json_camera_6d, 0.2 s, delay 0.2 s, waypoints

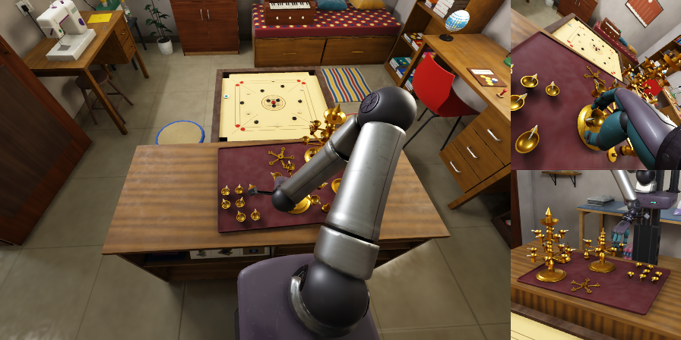R 92 99 913, 1 53 85, 17 -84 52, 43, tips 15 18 124, 24 75 125, 7 76 125, -10 42 64, -21 39 58. Base. Head -6 54. Camera 1710, 0 -58 -81
{"arm": {"position": [0.092, 0.099, 0.913], "rotation": [-0.986, -0.135, 0.099, 0.167, -0.839, 0.519], "gripper": 0.043, "thumb": [0.015, 0.018, 0.124], "index": [0.024, 0.075, 0.125], "middle": [0.007, 0.076, 0.125], "ring": [-0.010, 0.042, 0.064], "little": [-0.021, 0.039, 0.058]}, "base": [0.000, 0.000, 0.000], "head": [-0.099, 0.951]}

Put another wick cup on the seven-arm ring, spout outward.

{"arm": {"position": [0.092, 0.093, 0.905], "rotation": [-0.986, -0.135, 0.099, 0.167, -0.838, 0.519], "gripper": 0.038, "thumb": [0.015, 0.023, 0.124], "index": [0.023, 0.073, 0.125], "middle": [0.007, 0.074, 0.125], "ring": [-0.010, 0.041, 0.064], "little": [-0.021, 0.039, 0.059]}, "base": [0.000, 0.000, 0.000], "head": [-0.095, 0.939]}
